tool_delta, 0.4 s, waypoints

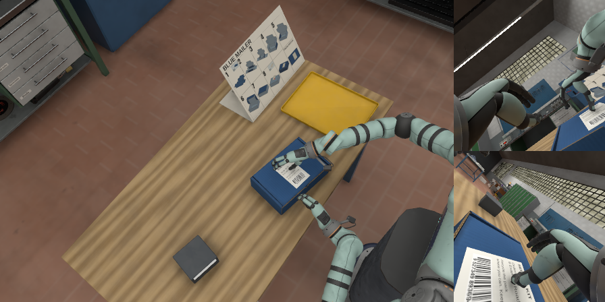R 82 1314 645, -49 87 -8, -86 -49 -13, 58, tips 12 5 105, 18 75 106, 3 76 105. L 138 1255 488, -57 45 68, 38 89 -27, 22, tips 13 -22 104, 17 -56 105, 3 -57 105. Base. Camera 1423, -9 87 48, 99 10 0

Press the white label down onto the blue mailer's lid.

R526492486499500500503t501497500i500500500m500500500 L470493494491499506501t500501500i500500500m500500500 B500501500
